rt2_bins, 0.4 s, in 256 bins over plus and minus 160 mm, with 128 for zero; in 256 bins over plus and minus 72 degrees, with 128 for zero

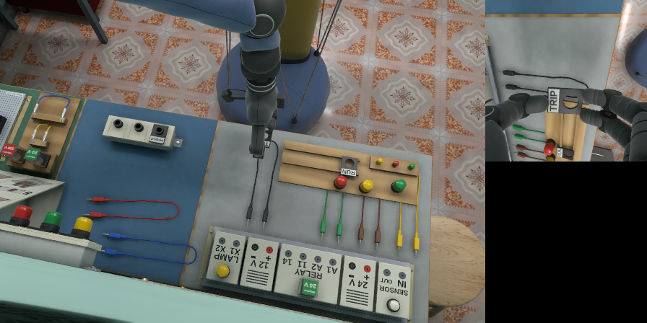R 631 -27 92, 22 7 -97, -97 10 -21, 43, tips 0 -35 159, 15 30 159, -15 30 159. Base. Camera 1008 -26 949, -34 -5 -94, -9 100 -2

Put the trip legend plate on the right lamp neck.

0 124 58 140 127 119 128 190 128 128 128 128 128 128 128 128 128 128 128 128
